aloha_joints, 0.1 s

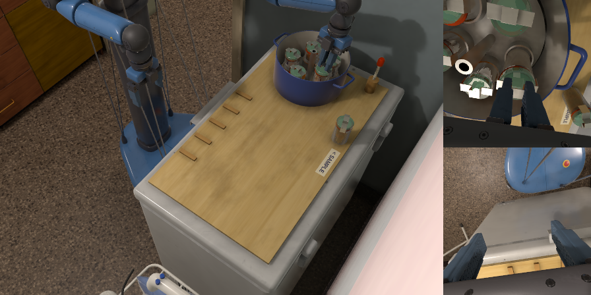R joints 0 -44 139 0 -95 0, 174 -215 987, 0 0 -100, 0 100 0, 94. L joints 3 25 77 9 -105 -103, 579 208 1008, -3 -16 -99, 98 -21 0, 17. Torso joints 841. Base. Camera 921 -814 2000, -35 46 -82, 80 59 -1
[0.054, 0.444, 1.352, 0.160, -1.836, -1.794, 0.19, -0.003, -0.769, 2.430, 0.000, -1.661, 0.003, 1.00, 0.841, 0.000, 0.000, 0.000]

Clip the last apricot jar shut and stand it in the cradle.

[0.054, 0.439, 1.309, 0.158, -1.788, -1.801, 0.00, -0.001, -0.770, 2.430, 0.000, -1.660, 0.001, 1.00, 0.841, 0.000, 0.000, 0.000]
